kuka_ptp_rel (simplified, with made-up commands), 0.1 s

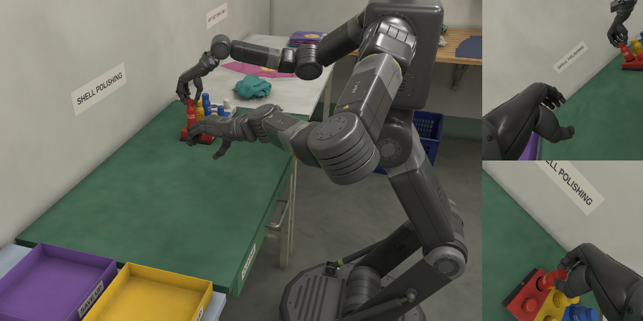R joints 47 13 -28 65 25 -64 8, 651 -155 922, 4 3 -100, 98 20 5, 19, tips 15 29 124, 21 63 126, 4 63 125, -12 57 121, -27 59 109. L joints 22 76 -52 130 -8 -38 80, 425 256 981, 47 -12 -87, -85 22 -49, 51, tips 15 -14 124, 21 -80 126, 4 -79 126, -12 -80 121, -28 -82 109. Torso joints 381. Base. Camera 11 1246 1553, 27 -83 -50, -95 -30 -1

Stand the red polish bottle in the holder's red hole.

R: PTP_REL {A1 -0.09, A2 -0.04, A3 -0.02, A4 -0.12, A5 -0.04, A6 0.18, A7 -0.01}
R: GRIP(4.0)
L: GRIP(50.8)
